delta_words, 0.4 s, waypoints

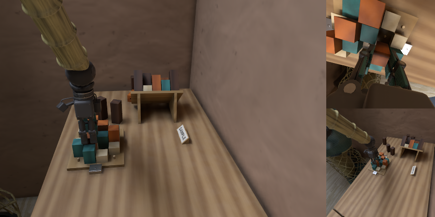R -242 499 737, 1 100 1, 15 1 -99, 37. Base. Camera 591, 1 47 88, 100 -3 0

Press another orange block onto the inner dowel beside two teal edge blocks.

R up 3 away 1 open 13 B500500500
